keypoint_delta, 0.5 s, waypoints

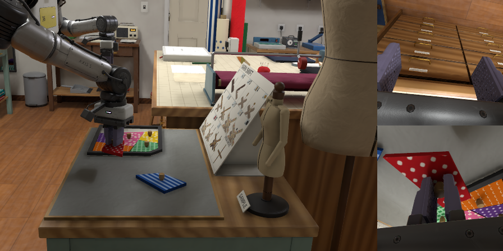R -192 390 1065, 0 100 0, -94 0 35, 13. L -356 302 1842, 0 100 0, -7 0 100, 94. Base. Camera 482, 1 30 95, 100 -4 0

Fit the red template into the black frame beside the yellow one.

R519500621480499495520499505 L500500500 B500500500
